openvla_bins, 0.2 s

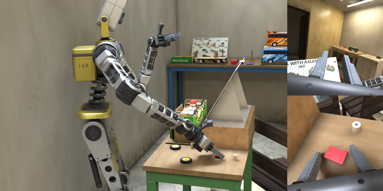R 330 255 1761, 76 59 28, 19 21 -96, 62. L 172 -321 2134, 54 -6 -84, -81 23 -53, 31. Base. Camera 665, -4 -97 -22

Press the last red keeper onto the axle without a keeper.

129 128 128 127 137 135 144 128 128 128 128 128 128 72 128 128 128
